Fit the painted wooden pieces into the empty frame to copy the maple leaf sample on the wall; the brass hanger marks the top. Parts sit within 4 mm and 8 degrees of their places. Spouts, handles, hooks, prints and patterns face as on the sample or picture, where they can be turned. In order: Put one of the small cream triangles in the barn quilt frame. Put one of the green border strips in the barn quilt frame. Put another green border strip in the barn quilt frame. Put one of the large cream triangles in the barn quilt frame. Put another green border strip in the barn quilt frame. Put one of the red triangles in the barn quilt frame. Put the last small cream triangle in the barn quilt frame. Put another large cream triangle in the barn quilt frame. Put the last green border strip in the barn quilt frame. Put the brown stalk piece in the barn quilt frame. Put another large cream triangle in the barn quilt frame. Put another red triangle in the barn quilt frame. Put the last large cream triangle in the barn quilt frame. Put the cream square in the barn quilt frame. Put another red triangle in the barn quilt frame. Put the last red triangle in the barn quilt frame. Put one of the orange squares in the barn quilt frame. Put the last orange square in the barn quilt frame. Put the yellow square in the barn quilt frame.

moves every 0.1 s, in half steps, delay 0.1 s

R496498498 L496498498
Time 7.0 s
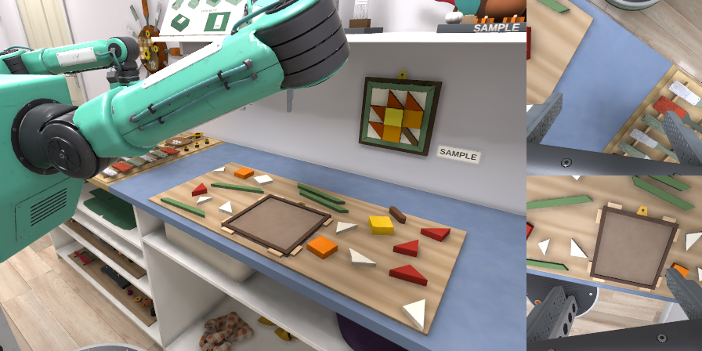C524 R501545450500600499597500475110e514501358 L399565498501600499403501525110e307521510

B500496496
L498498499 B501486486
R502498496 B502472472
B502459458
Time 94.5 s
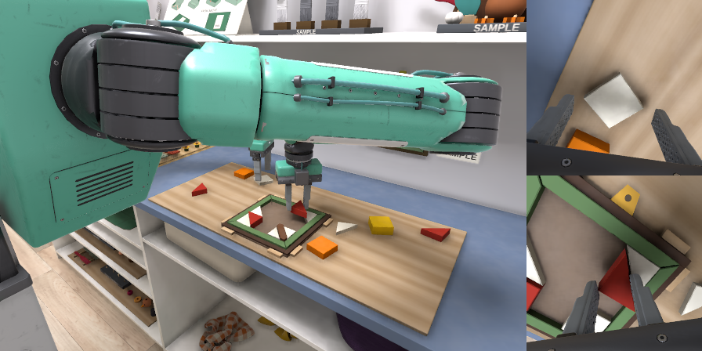C524 R520608434499600500599501513035e568527358 L498612499500600500468500405086e406539501

R498498499498500499500
hold
hold
R500502500
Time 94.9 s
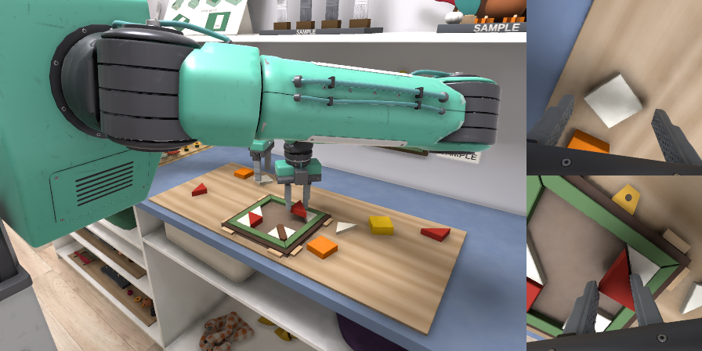C524 R520608434499600499599501513035e567527358 L498612499500600500468500405086e406539501

R500506500
R498512499
R498516499
R501518498
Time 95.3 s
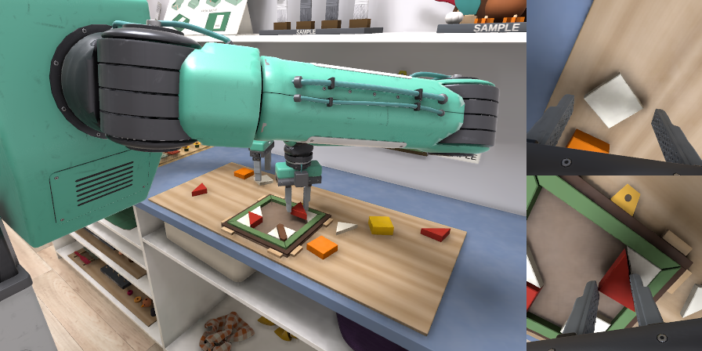C524 R521610435499600499599501513035e567528358 L498612499500600500468500405086e406539501

R501518498
R503512500
R502506501
R500502500
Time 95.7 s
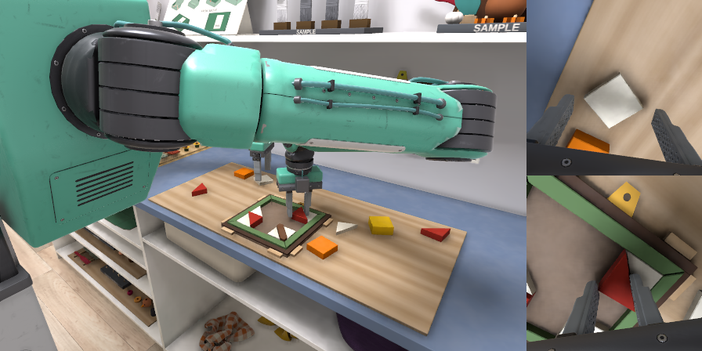C524 R521613435499600499599501513035e567529358 L498612499500600500468500405086e406539501

R500500500500500500510
R500500500500500500506
hold
R497498498
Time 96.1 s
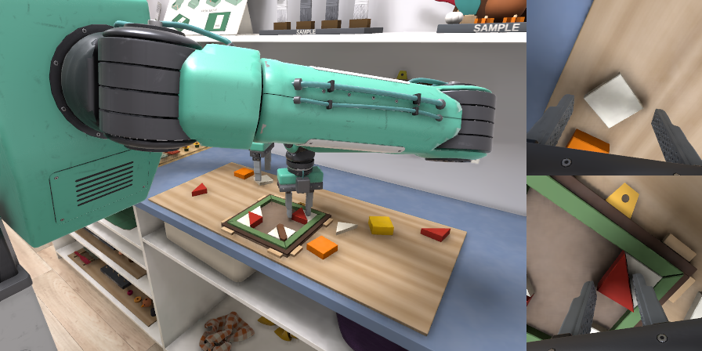C524 R522614435499600499599501513041e567530358 L498612499500600500468500405086e406539501

R497496498
R498490499
R498482499e501488506
R498472499
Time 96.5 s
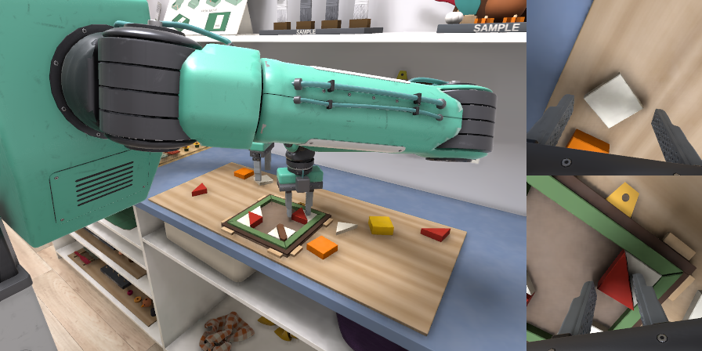C524 R522612435499600499599501513041e567529358 L498612499500600500468500405086e406539501

R498468499
R500472497500492500500
R504478498500482500500
R511488496500472500500
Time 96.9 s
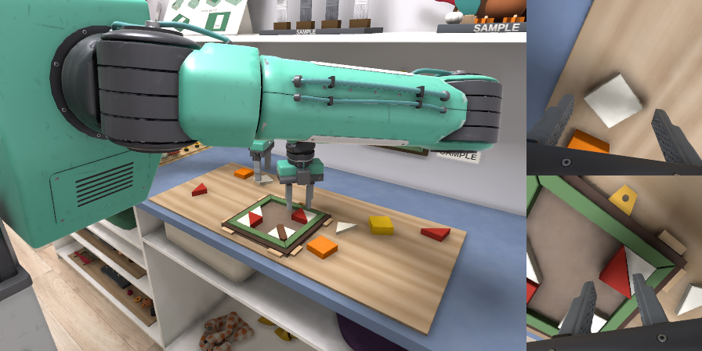C524 R522607434499600499598501519041e568526357 L498612499500600500468500405086e406539501

R513496493500466500500
R516498492500462500500
R516498492500462500500
R519498492501462498500e502486494
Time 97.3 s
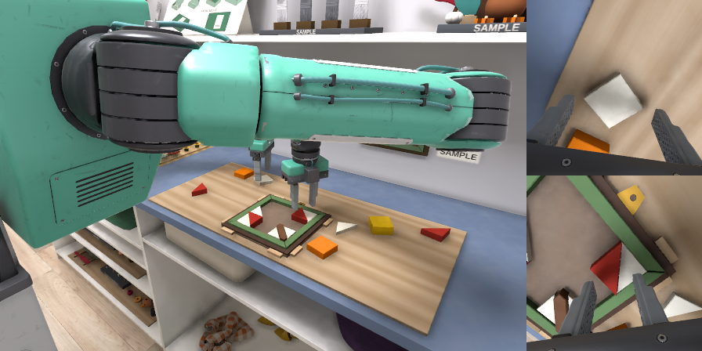C524 R525606433499600499592501540041e568525355 L498612499500600500468500405086e406539501

R519498492501462498500e502486494
R518496494500462500500e503492490
R517498491500462500500
R519498492500462500500
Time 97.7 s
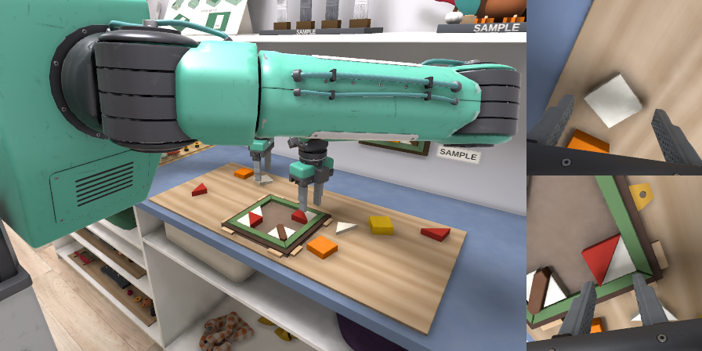C524 R530606432499600500575501566041e569522352 L498612499500600500468500405086e406539501

R519498492498462499500
R516498492498462499500
R516498492501462498500
R518498494501462498500
